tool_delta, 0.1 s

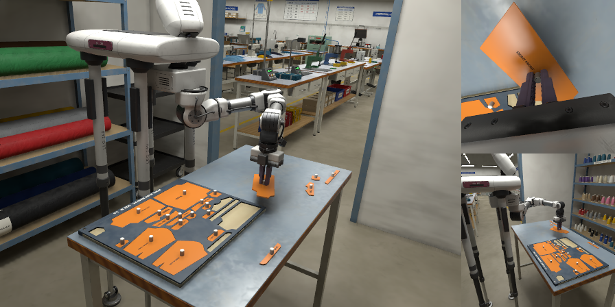R 153 538 1162, -1 100 -1, 86 0 -52, 11. Base. Camera 622, 2 35 94, 100 -6 0

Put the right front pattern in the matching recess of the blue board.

R435496502499500520489 B500500500
